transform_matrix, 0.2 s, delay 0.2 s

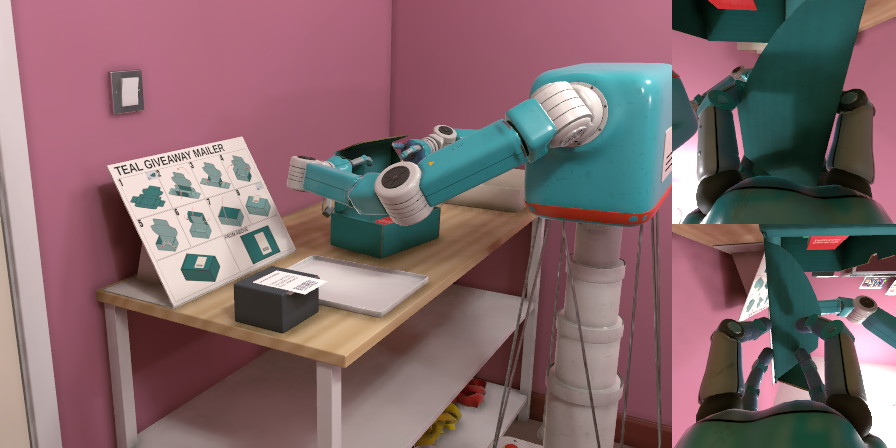R 526 -30 173, 20 96 -17, -67 26 69, 42, tips 0 -27 124, 26 0 123, 0 28 124, -27 0 124. L 547 131 174, -6 -98 -18, 71 8 -70, 70, tips 0 41 123, 41 0 123, 0 -42 123, -42 0 123. Base. Camera -304 1642 535, 50 -82 -27, -86 -52 0
right matrix: -0.714 -0.670 0.203 0.526 0.026 0.265 0.964 -0.030 -0.699 0.694 -0.172 0.173; gripper: 0.042; thumb: 0.000 -0.027 0.124; index: 0.026 0.000 0.123; middle: 0.000 0.028 0.124; ring: -0.027 0.000 0.124
left matrix: -0.698 0.713 -0.064 0.547 0.170 0.078 -0.982 0.131 -0.695 -0.697 -0.175 0.174; gripper: 0.070; thumb: 0.000 0.041 0.123; index: 0.041 0.000 0.123; middle: 0.000 -0.042 0.123; ring: -0.042 0.000 0.123
base: 0.000 0.000 0.000

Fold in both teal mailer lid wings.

right matrix: -0.716 -0.668 0.204 0.531 0.027 0.265 0.964 -0.013 -0.697 0.696 -0.172 0.172; gripper: 0.020; thumb: 0.000 -0.015 0.120; index: 0.011 0.000 0.118; middle: 0.000 0.013 0.118; ring: -0.012 0.000 0.118
left matrix: -0.696 0.715 -0.065 0.547 0.174 0.080 -0.981 0.130 -0.697 -0.694 -0.180 0.174; index: 0.038 0.000 0.123; ring: -0.040 0.000 0.123
